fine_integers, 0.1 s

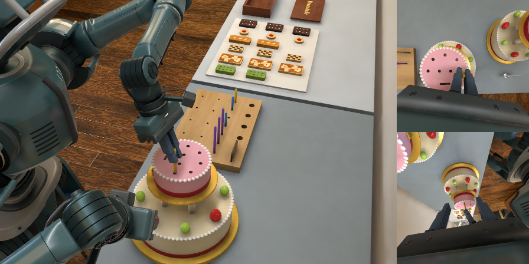R 379 -228 1193, 0 62 -79, -100 0 0, 60. L 395 -2 1140, 34 -11 -93, -30 -95 0, 7. Base. Camera 586 -682 1822, -15 74 -66, 98 20 0
37916,-22811,119279,-18406,18394,6349,5991,39503,-227,114018,30003,-4582,5596,733,0,0,0

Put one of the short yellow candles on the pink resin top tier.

37911,-22809,119280,-18384,18399,6323,5991,39405,-246,113417,30001,-4587,5591,600,0,-9,-2
